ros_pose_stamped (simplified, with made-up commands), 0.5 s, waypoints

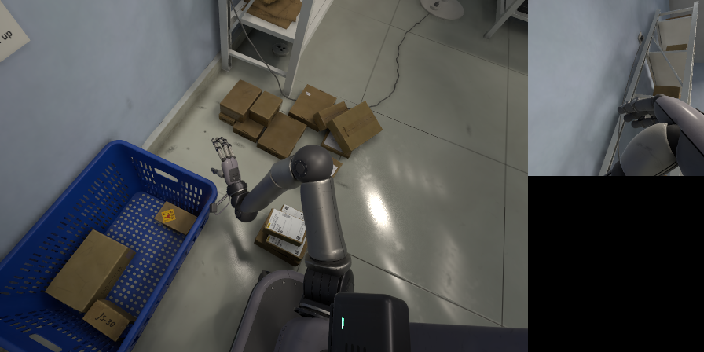R 487 -409 358, 82 -46 -34, 9 -48 87, 81, tips 13 -15 101, 18 93 102, 3 94 103, -11 94 100. Base. Camera 252 -28 1104, 8 -45 -89, -93 -35 10
pose: {position: {x: 0.4865, y: -0.4094, z: 0.3577}, orientation: {x: 0.772, y: 0.269, z: 0.380, w: 0.433}}
gripper: {position: 0.0806}
thumb: {thumb_x: 0.0126, thumb_y: -0.0147, thumb_z: 0.1012}
index: {index_x: 0.0181, index_y: 0.0934, index_z: 0.1021}
middle: {middle_x: 0.0029, middle_y: 0.0937, middle_z: 0.1032}
ring: {ring_x: -0.0109, ring_y: 0.0942, ring_z: 0.1003}
base: {forward: 0.0000, left: 0.0000, turn_left: 0.000}

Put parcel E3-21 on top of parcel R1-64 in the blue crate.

pose: {position: {x: 0.4861, y: -0.4094, z: 0.3582}, orientation: {x: 0.772, y: 0.269, z: 0.380, w: 0.433}}
thumb: {thumb_x: 0.0126, thumb_y: -0.0152, thumb_z: 0.1011}
index: {index_x: 0.0181, index_y: 0.0935, index_z: 0.1020}
middle: {middle_x: 0.0030, middle_y: 0.0937, middle_z: 0.1031}
ring: {ring_x: -0.0108, ring_y: 0.0942, ring_z: 0.1002}
base: {forward: -0.1168, left: -0.0083, turn_left: 0.000}
